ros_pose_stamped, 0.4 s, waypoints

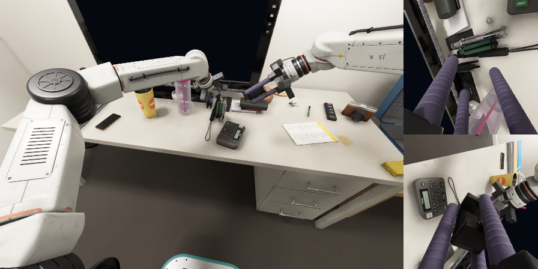R 681 -80 281, 1 75 -66, -55 56 62, 41. L 831 78 177, 56 -22 -80, -81 6 -59, 58. Camera 136 13 599, 69 12 -72, 17 -99 0
right_pose: {position: {x: 0.6806, y: -0.0805, z: 0.2812}, orientation: {x: -0.261, y: 0.874, z: 0.391, w: 0.121}}
right_gripper: {position: 0.0410}
left_pose: {position: {x: 0.8313, y: 0.0778, z: 0.1766}, orientation: {x: -0.623, y: 0.714, z: -0.284, w: 0.146}}
left_gripper: {position: 0.0578}

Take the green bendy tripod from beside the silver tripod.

right_pose: {position: {x: 0.6806, y: -0.1004, z: 0.2818}, orientation: {x: -0.380, y: 0.830, z: 0.371, w: 0.171}}
right_gripper: {position: 0.0318}
left_pose: {position: {x: 0.8943, y: 0.0576, z: 0.1316}, orientation: {x: -0.656, y: 0.655, z: -0.270, w: 0.259}}
